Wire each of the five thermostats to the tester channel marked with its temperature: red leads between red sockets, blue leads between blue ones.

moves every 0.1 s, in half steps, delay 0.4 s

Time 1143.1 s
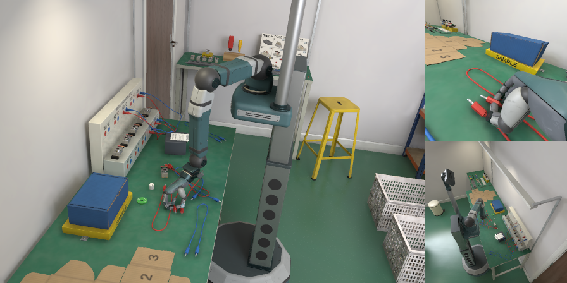C528 R481755573511586449402500479000t518533606i519554608m507543571e505624612

R501476502
Rm500500497
hold
hold
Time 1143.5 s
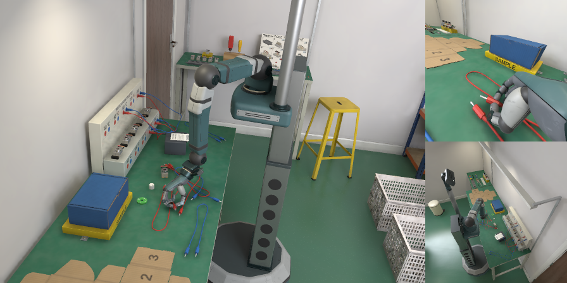C528 R480751574511586449402500479000t517534606i519555609m507543567e505620612

R499480498t503522485i505477481m500501499
R500456500501500497500t504525482i506474477
R500436500499504494500t505527481i507473476
R499424503498510489500m500501499
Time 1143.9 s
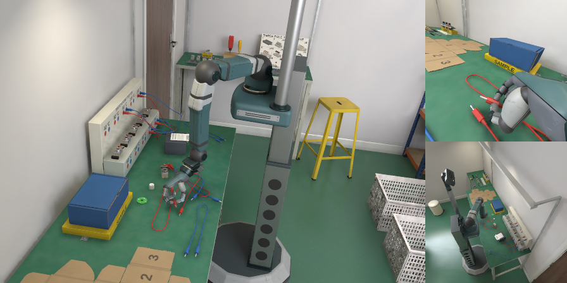C528 R480748574511586449402500479000t517534607i519554609m507544564e505617612

R496406505498514485500
R496388505497518480500
R495370508495524477500
R495362510495528473500
